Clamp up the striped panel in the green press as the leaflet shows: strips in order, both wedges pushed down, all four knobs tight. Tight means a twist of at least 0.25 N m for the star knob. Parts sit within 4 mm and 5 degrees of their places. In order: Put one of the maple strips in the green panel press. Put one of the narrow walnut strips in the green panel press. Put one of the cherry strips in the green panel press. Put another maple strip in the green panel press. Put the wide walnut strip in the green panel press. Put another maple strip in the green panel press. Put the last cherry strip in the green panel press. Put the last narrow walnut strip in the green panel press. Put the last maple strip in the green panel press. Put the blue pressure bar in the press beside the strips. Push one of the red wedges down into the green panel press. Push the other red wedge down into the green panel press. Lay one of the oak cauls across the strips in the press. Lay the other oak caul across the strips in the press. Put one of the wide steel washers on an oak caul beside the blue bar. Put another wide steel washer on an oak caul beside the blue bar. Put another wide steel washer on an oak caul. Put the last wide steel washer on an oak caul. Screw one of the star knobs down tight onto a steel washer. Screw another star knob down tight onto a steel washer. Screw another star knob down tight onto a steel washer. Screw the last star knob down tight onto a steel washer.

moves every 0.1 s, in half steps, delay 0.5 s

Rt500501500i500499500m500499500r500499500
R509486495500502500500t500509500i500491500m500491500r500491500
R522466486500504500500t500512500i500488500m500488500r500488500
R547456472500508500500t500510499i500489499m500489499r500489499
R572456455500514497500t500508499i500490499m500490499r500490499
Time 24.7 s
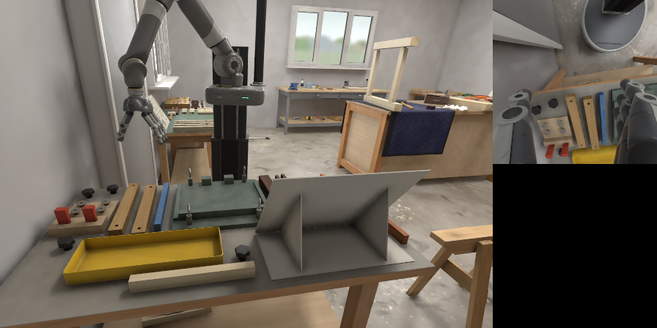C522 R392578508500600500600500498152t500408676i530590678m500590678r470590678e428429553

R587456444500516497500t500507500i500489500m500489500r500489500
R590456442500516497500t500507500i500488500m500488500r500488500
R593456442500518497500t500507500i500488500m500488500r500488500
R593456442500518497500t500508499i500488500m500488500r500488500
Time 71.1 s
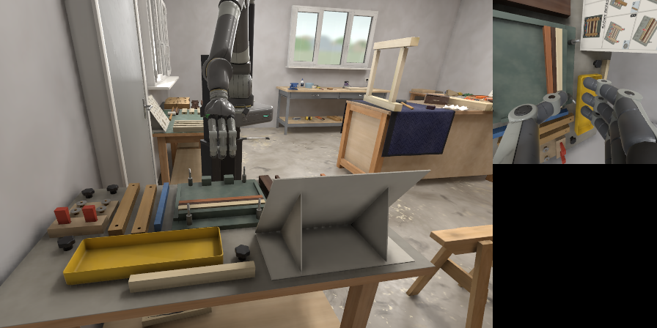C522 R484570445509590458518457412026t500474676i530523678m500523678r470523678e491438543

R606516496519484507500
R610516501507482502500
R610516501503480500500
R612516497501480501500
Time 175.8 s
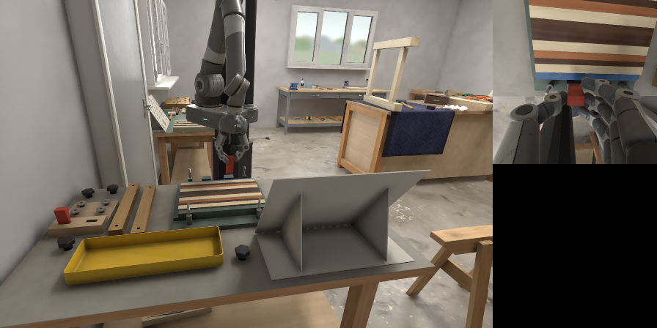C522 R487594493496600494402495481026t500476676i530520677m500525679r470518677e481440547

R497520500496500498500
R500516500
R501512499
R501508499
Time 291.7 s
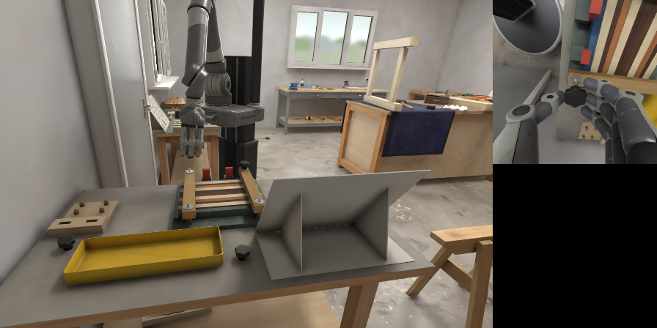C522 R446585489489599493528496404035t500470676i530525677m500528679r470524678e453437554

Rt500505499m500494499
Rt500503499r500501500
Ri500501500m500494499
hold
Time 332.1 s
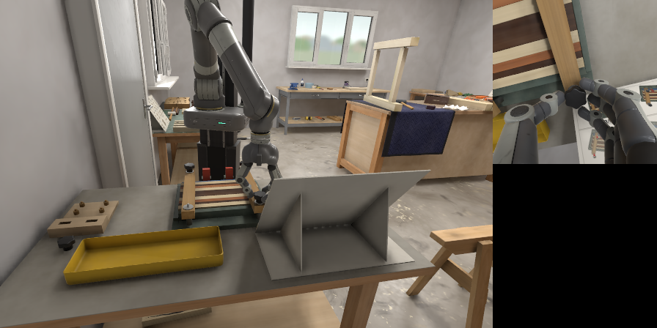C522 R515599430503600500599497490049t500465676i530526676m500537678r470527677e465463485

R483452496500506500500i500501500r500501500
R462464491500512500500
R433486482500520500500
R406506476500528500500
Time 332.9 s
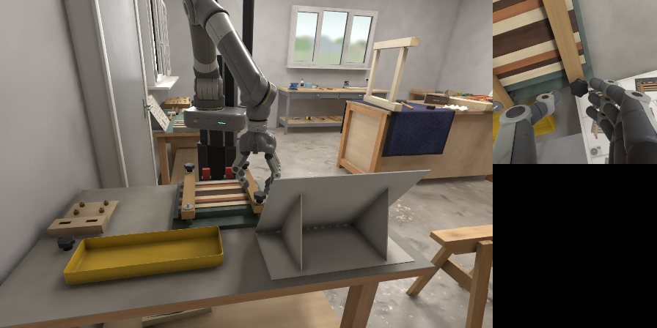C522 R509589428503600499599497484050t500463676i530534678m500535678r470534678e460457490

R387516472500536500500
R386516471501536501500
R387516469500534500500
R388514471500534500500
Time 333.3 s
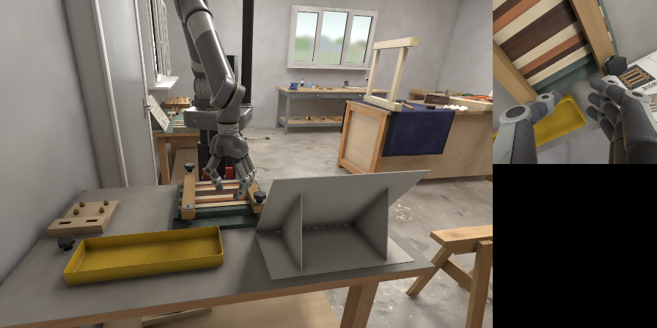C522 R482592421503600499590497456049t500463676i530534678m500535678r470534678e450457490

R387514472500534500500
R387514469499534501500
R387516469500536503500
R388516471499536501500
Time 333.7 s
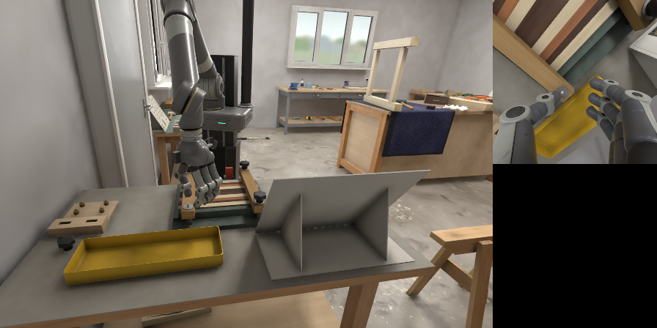C522 R457596414503600498574497433049t500463676i530534678m500535678r470534678e441461488

R387516472499534501500
R387516472500534500500
R390516469500534500500
R387516469499534501500
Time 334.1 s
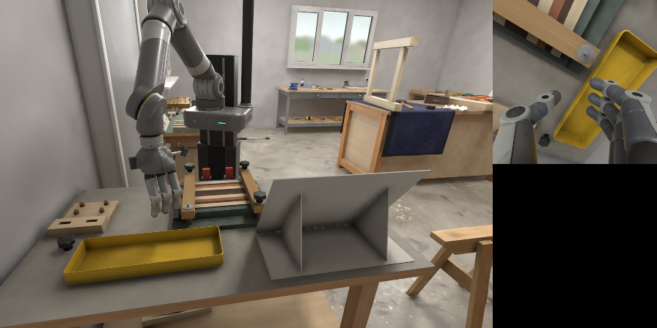C522 R434599408502600498556497417049t500463676i530534678m500535678r470534678e432467485

R386516471499536501500
R390514472499534501500
R415512477499526501500
R443508484499518501500
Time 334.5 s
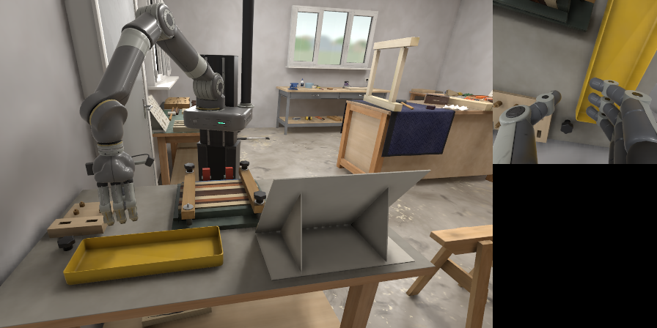C522 R409603402502600498531498405049t500463676i530534678m500535678r470534678e423477481

R468504491499510501500
R483502496499506501500
R492500497
hold
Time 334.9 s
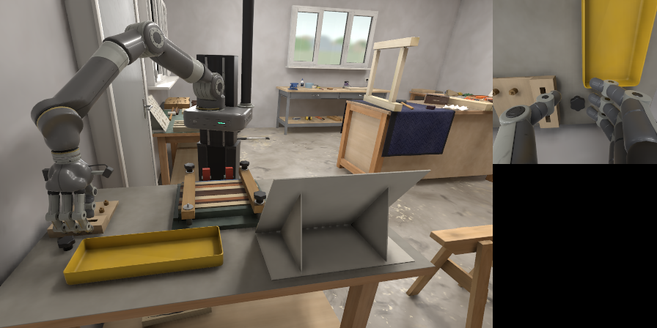C522 R383606394501600498504498400049t500463676i530534678m500535678r470534678e415491477

R500500500
hold
hold
R500506500500490500500
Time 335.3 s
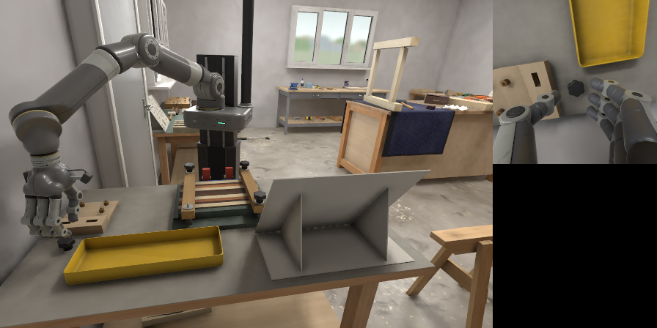C522 R377607393500600497498497400049t500463676i530534678m500535678r470534678e414495476

R500514500500478500500
R499518499500474500500
R496522498500474500500
R499534499500482500500
R501544499
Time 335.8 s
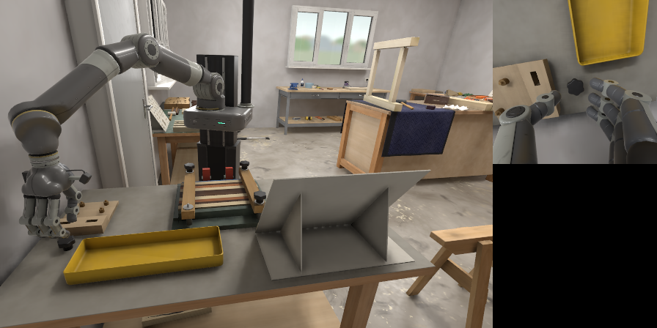C522 R377607393500600497501497400049t500463676i530534678m500535678r470534678e413495476

R501540499499498501500
R500528500
R501514501
hold
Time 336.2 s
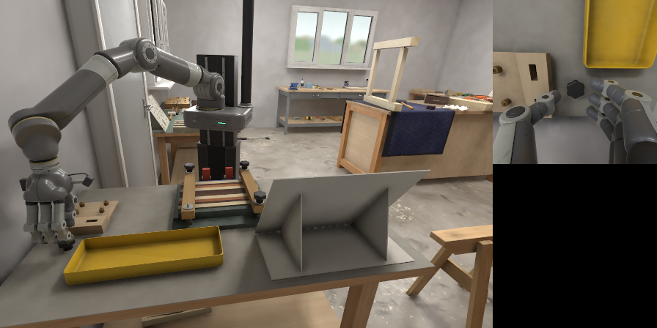C522 R377613393501600498519497402049t500463676i530534678m500535678r470534678e412499475

R500500500
hold
Rt500504500i500496500m500495499r500497500
Rr500496500
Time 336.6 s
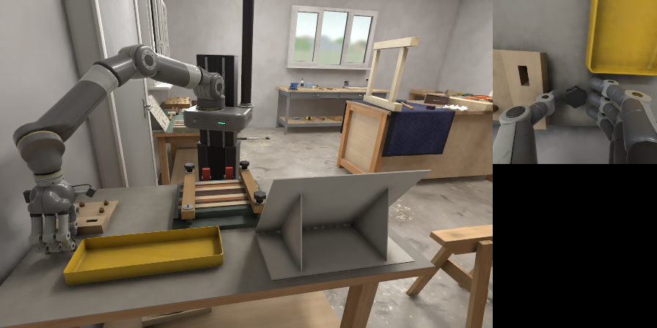C522 R377620393500600497520497402049t500463676i530534678m500535678r470534678e411503474

Rt500504500i500496500m500495500r500496500
Rt500504500i500496500m500496500r500496500
Rt500504500i500496500m500496500r500496500
Rt500504500i500496500m500496500r500496500
Ri500499500m500498500r500499500
Rt500513496i500495498m500493498r500495498
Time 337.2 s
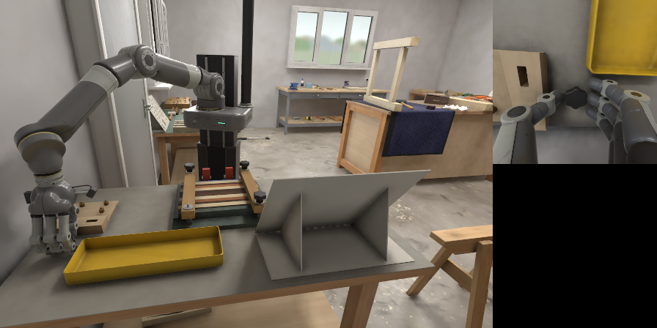C522 R377620393500600497520497402041t500466676i530531678m500531678r470531678e411503474

Rt500522492i500490497m500488496r500491497
hold
Rt500516495i500493499m500483496r500493499
Rt500510497i500497500m500483496r500497500
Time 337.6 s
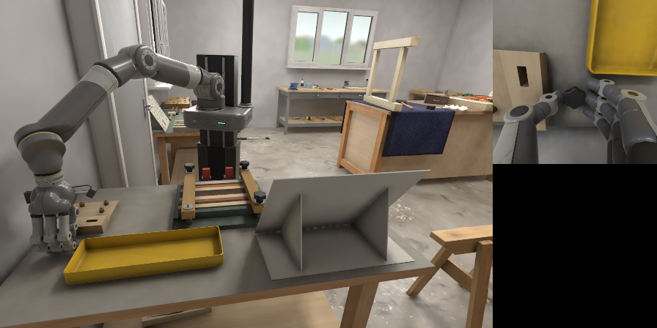C522 R377620393500600497520497402036t500469676i530527678m500528678r470527678e411503474

Rt500506499i500500501m500484497r500500501
R500494500t500502500i500504501m500486497r500504501
R500468500t500500501i500505502m500488498r500505502
R504440502t500499501i500505502m500490498r500505502
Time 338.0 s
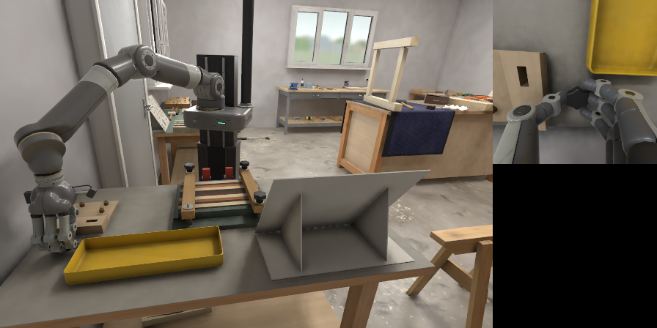C522 R377620393500600497520497402032t500477673i530518675m500533679r470519675e411503474

R521430508t500499500i500504501m500492498r500504501
R546440515i500503501r500503501e516434521
R574456523t500501499i500503500
R592468531m500495499r500502500
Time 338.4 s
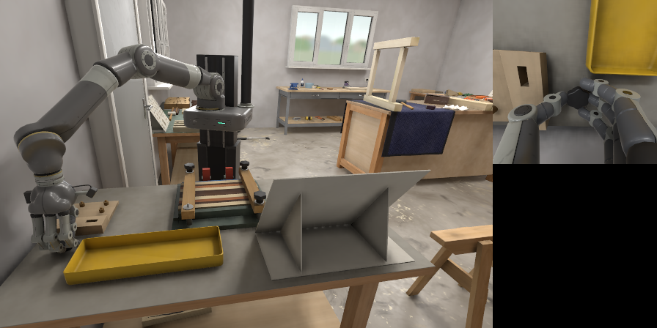C522 R377619393501600497520497402033t500475675i530518676m500532679r470519676e411501475

R603470534501502499500t500503499i500501500m500494499r500501500
R603472534t500505499i500499500m500493499r500499500
R603472534500502500500t500508498i500497499m500492498r500497499
R603472534t500509498
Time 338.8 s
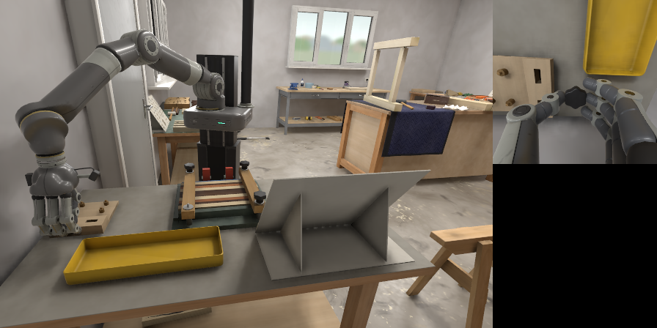C522 R384605395500600496520496402035t500471676i530523678m500529678r470524678e415486479

R603470534501502499500t500508498
R603472534t500506498m500492498
R603472534t500504499i500500501m500493498r500501501
R603472534503502500500t500502500i500501501
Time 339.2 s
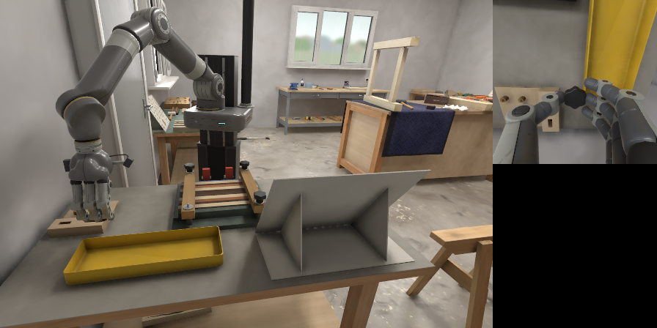C522 R410598404500600496519496402034t500471676i530523677m500528679r470524677e427470485

R603472534
R599474533t500502499i500501500m500494498r500501500
R576478526500500500500t500502499i500502500m500495499r500501500
R554484519t500502499
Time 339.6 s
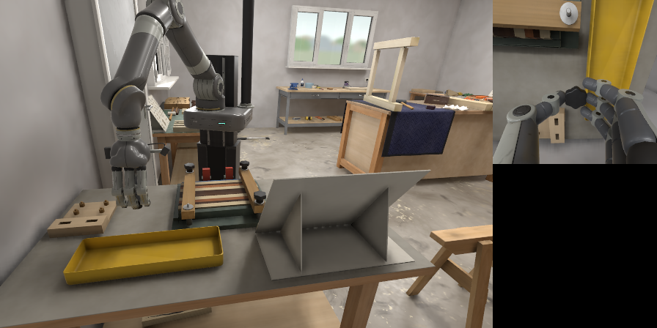C522 R433591412500600496518496402034t500472676i530522677m500529679r470523677e438459491

R531492510
R515496505501502499500t500504499i500499500m500494499
R507498502t500506499m500493499r500499500
Rt500506498m500493498
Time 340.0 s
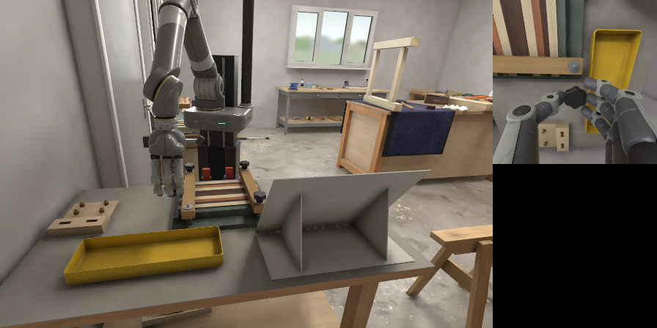C522 R454586419499600496517496401035t500471676i530523678m500529678r470524678e449452496

Ri500499500
R500500500t500504499m500494498
Rt500503499
Ri500501500m500494499r500501500
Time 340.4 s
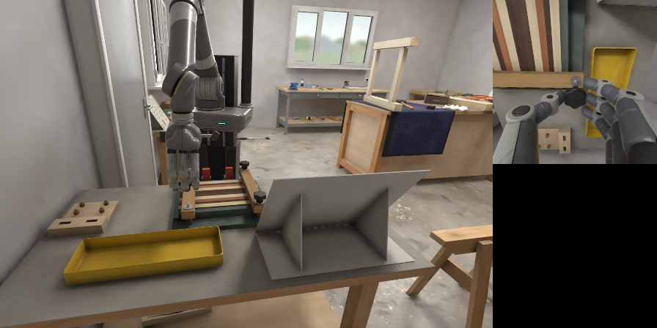C522 R459584420500600496516496401034t500471676i530524678m500528679r470524678e451451498

Rt500502500
hold
Rt500503499m500493498
Rm500495499
hold
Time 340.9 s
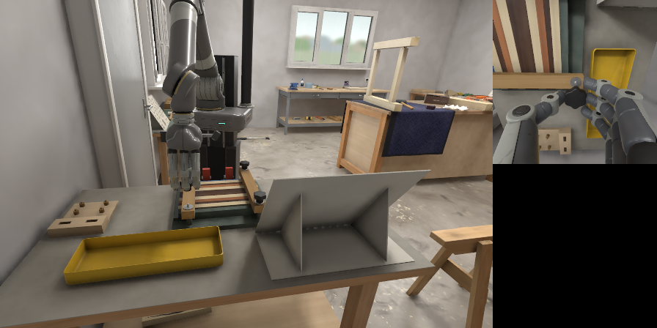C522 R459584420500600496516496401034t500471676i530523678m500529679r470524678e451451497

R500502500t500504499m500494499
R500522497i500499500m500493498r500499500
R500546494499498501500t500504499
R500550494
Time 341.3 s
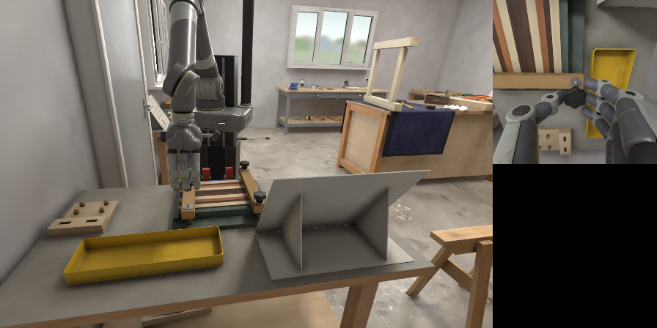C522 R459584420500600496516496401034t500471676i530524678m500528679r470524678e451451497

R500542497m500494498
R499526499
R499516499i500501500m500495499r500501500
R500510500
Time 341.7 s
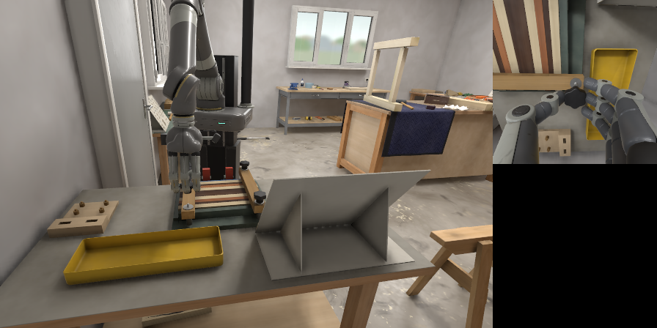C522 R459591419499600496517496401034t500471676i530523678m500528679r470524678e451454494

R500510503500506500500
R500506500500542500500m500493498
R500502500500582500500i500499500r500499500
R500500500500602500500t500504499
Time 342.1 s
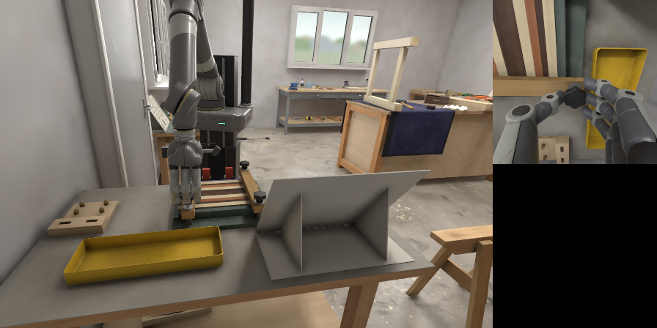C522 R459597419499600496517496401034t500471676i530523678m500528679r470524678e451457491

R500500500499600501500t500505499
R500500500499564501500
Rt500504499m500494499
R500500500500502500500
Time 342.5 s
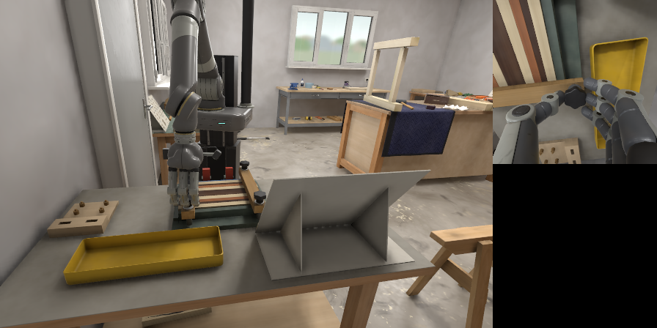C522 R459598419498600496484496401034t500471676i530524678m500528678r470524678e455457490

Rt500503499i500501500r500501500
Rm500495499
R500498500497500503500t500501500i500501500m500498500r500501500
R500496497493498504500t500499500m500501500
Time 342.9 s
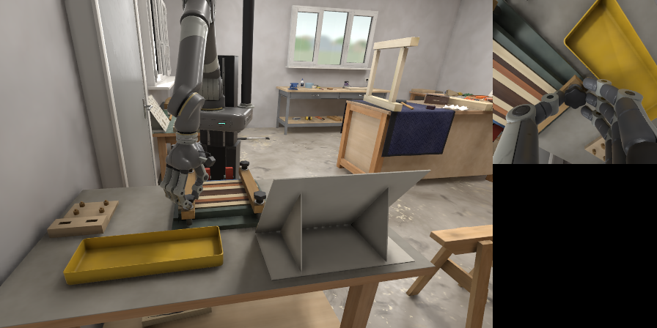C522 R459598419496600497439496421034t500471676i530523678m500528678r470524678e462458490

R510496478491492505500t500498500i500502500m500502500r500502500
R520496453491486505500t500497500i500503500m500503500r500503500
R509496435491482505500t500498500i500504500m500505500r500504500
R484496434491482505500t500495499i500510500m500506499r500509500
R459496448491482502500t500496499
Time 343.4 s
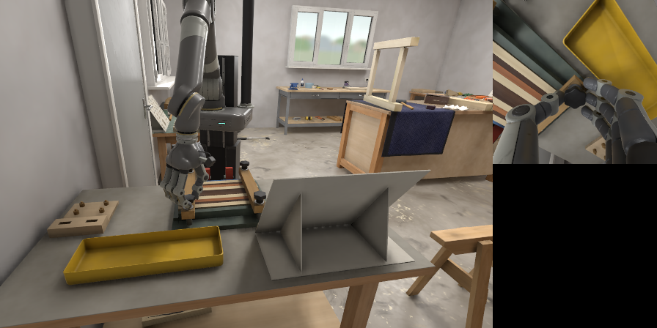C522 R459597419495600495440493420036t500470676i530524678m500529679r470524678e463457491

R445498466496482501500r500506500
R439500498500482500500t500499499m500501500
R447504528500480500500
R470504551500480500500
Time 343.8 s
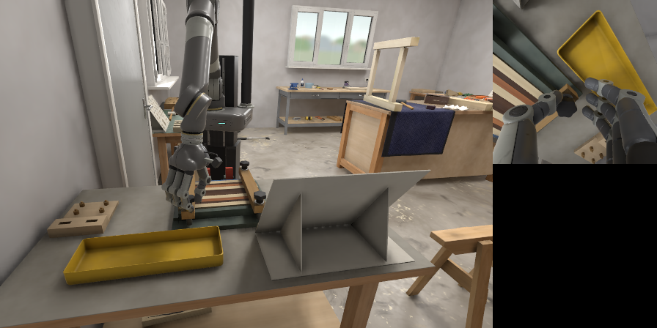C522 R461597407492599488450486414048t500463677i530529678m500534679r470529678e464460487

R495502561500480500500
R523502559500480500500t500495501
R545502551500482500500t500495501
R559500528500482500500t500495501
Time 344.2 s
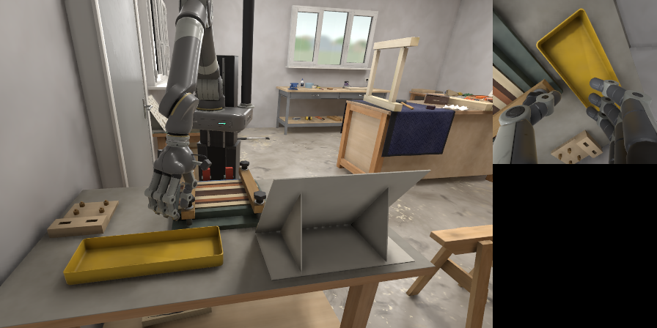C522 R450596404494599485462484409049t500464675i530535678m500536678r470535678e456460487

R565500504500482500500m500499500
R557500476501482499500
R542502454501482499500t500501500
R518502442500482500500t500503500
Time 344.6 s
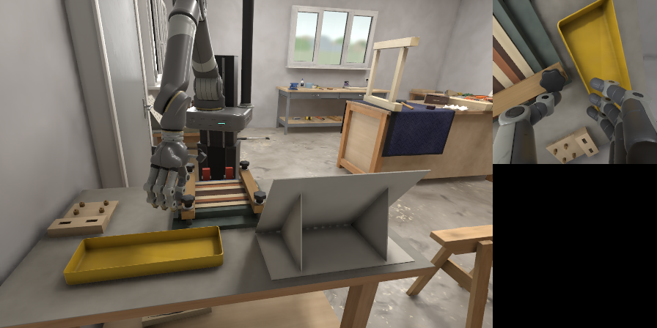C522 R451596415496599484474484405051t500462675i530535678m500536678r470535678e455454493

R495500437500482500500t500505500
R470500449500482500500t500506500
R449500467500482500500t500507500
R442500498499482499500
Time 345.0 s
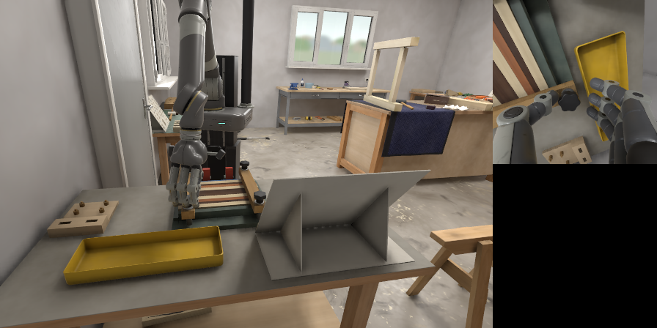C522 R464596414498599484488484402054t500458676i530535678m500535678r470535678e458456491

R448502525499480499500
R465502548499480501500t500498500
R486502563500482500500
R513500566500482500500t500495500
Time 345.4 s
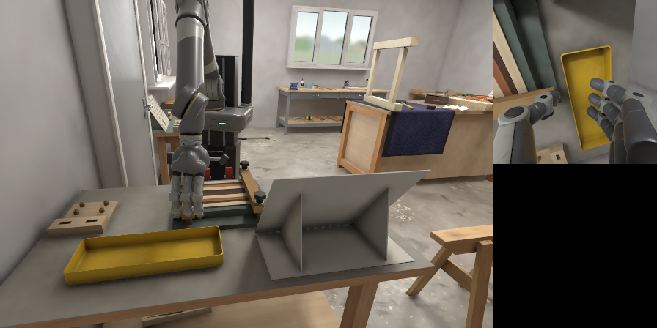C522 R461596401500599485503485401048t500464676i530535678m500535678r470535678e453462485

R535500557500482500500t500494500
R557502537501482499500t500494500
R566500511501484499500
R559502482501484499500
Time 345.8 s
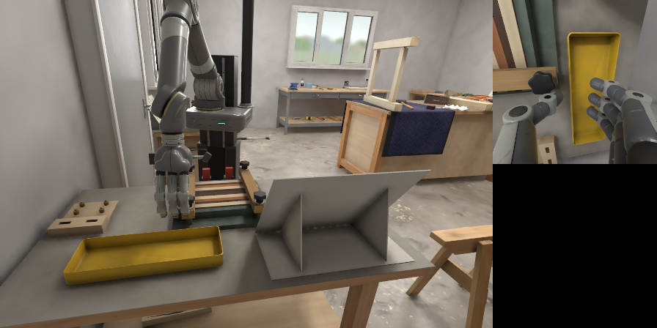C522 R453597409502599484518484403045t500467675i530535678m500535678r470535678e446458490

R548502460500482500500t500501500
R527500444500482500500t500503501
R504500438500482500500e479534468
R476500449499482499500t500505500
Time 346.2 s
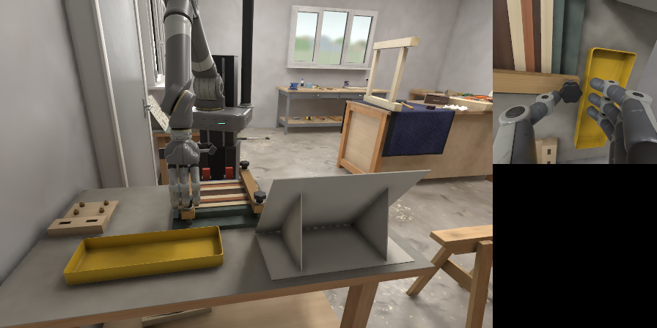C522 R463597417505599485531484406053t500459676i530535678m500535678r470535678e448455493

R452502467499482499500t500503500
R444502497499480499500
R445502519500482500500
R463502522500490500500
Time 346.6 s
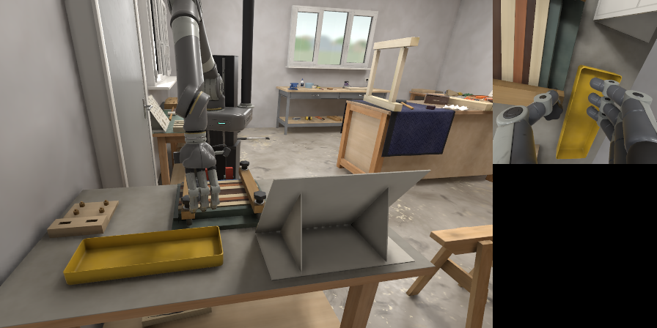C522 R471597407507599486544485411052t500460676i530535678m500535678r470535678e448461487

R484502512t500496500
Rt500495500
R500500503500500500500t500494501
R498500507500498500500
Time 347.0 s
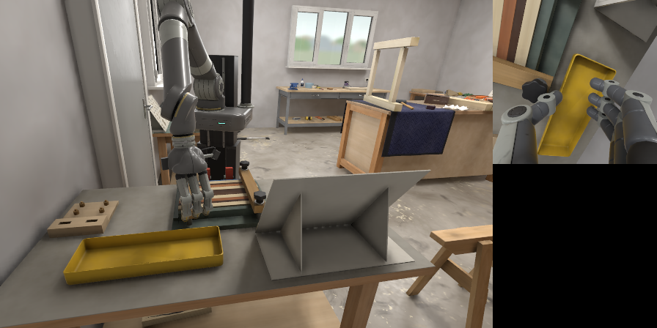C522 R462597404509599487554484417046t500466676i530535678m500535678r470535678e440463486

R493500528500492500500t500495501
R488502553500486500500
R503500564500484500500
R528500561500484500500
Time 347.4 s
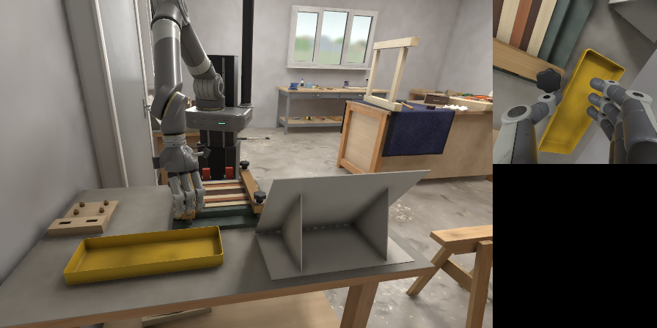C522 R459597405509599487557484419048t500464676i530535678m500535678r470535678e438463487

R547500538500482500500
R559502515501482499500
R559500488501482499500t500502499
R553500466500482500500t500503499
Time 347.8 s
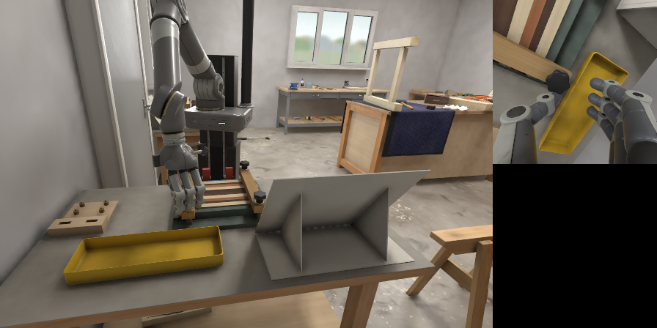C522 R457597413510599488563484424051t500461676i530535678m500535678r470535678e436459491

R534500451500482500500t500506499
R509500441500482500500t500506499
R476500449500482500500t500504499
R454500466499482499500t500502500
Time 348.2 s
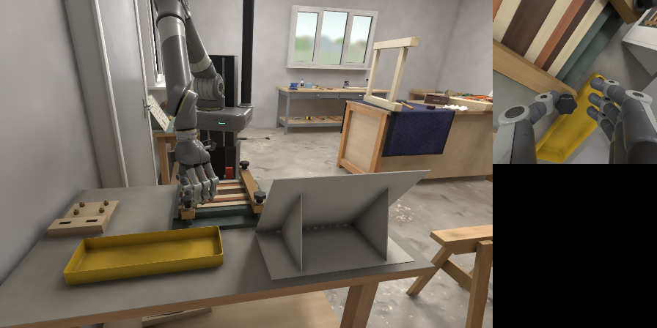C522 R468597420512599489573484433054t500458677i530535678m500535678r470535678e439458491

R441500491499482499500
R437502516500482500500t500497501
R447504539500482500500
R464502559500482500500t500493502
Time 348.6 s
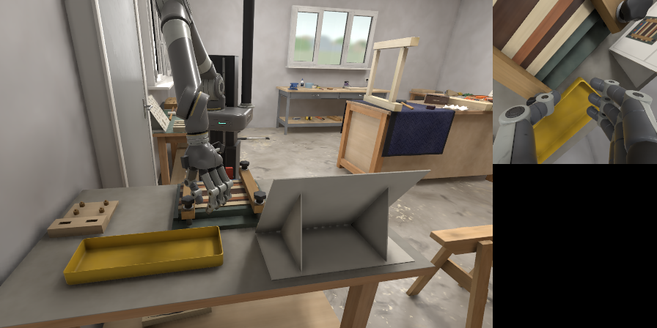C522 R473597409513599492582485445047t500465675i530535678m500535678r470535678e439464485

R492502569501482499500t500492502
R522502564500482500500
R543502545501484501500t500497500
R559500525503484500500t500500499
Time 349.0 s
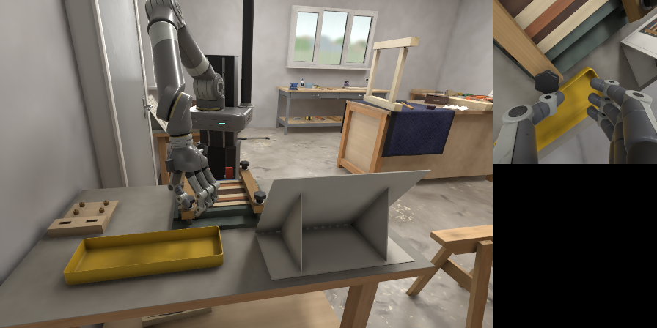C522 R461597410514599493589484458044t500468675i530535678m500535678r470535678e430465488

R564500499501482499500
R557500476500482500500t500504499
R537500457500482500500t500505499
R510500443500482500500t500505500
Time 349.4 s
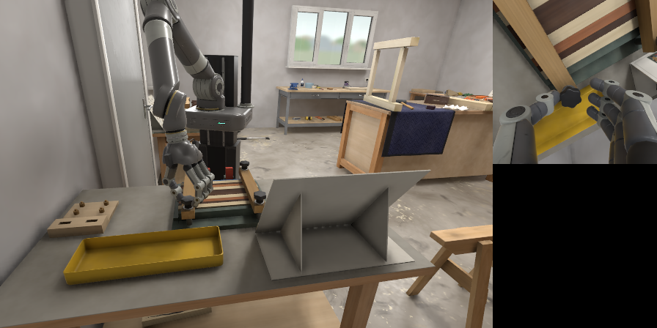C522 R464597423515599495594484471054t500458677i530535678m500535678r470535678e430460493

R479502446499480499500
R454502460499480499500
R440500484500482500500
R430502506500482500500t500495501
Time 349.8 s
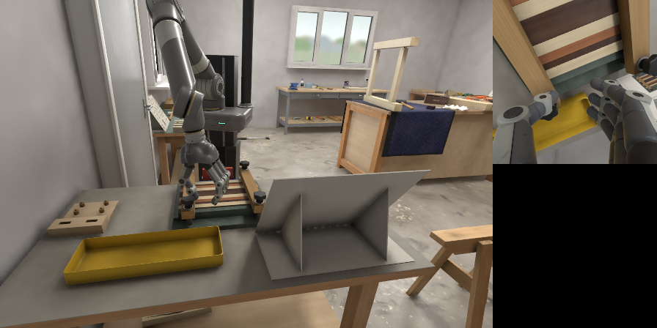C522 R476597420515599497597485484051t500461676i530535678m500535678r470535678e434463488

R437504532500484500500t500492501
R449504554501486501500t500488502
R464508550502492509500t500487502
R472510544505502517500t500485502
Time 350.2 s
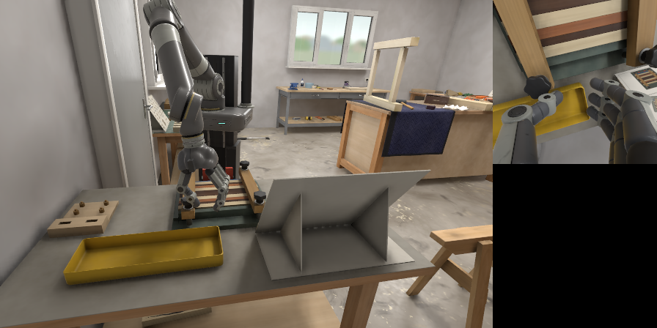C522 R472597412516599499599484496044t500468675i530535678m500535678r470535678e430469485

R487510530503506519500t500489501
R497502500499504514500t500499500
R499504496501502507500t500504500
hold
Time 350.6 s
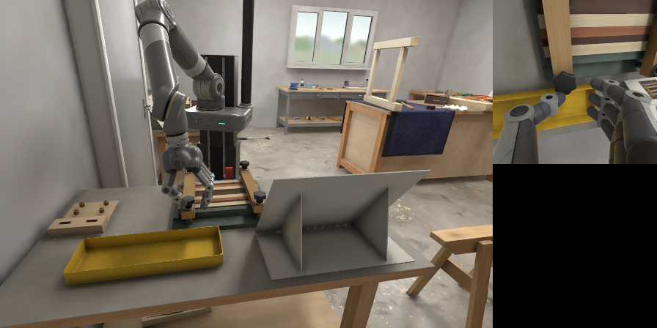C522 R461597415513599499598487512046t500466675i530535678m500535678r470535678e425466488

hold
hold
hold
R499500501
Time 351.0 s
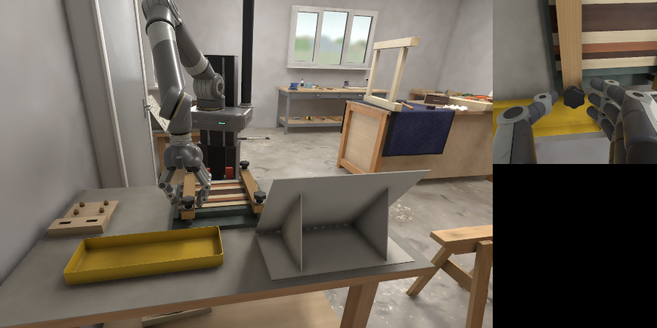C522 R459599419504600500599496510054t500458676i530535678m500535678r470535678e431464488

hold
hold
R500500500500494500500t500509499i500493500m500492500r500493500
R500500500501488501500t500513499i500489500m500488500r500489500
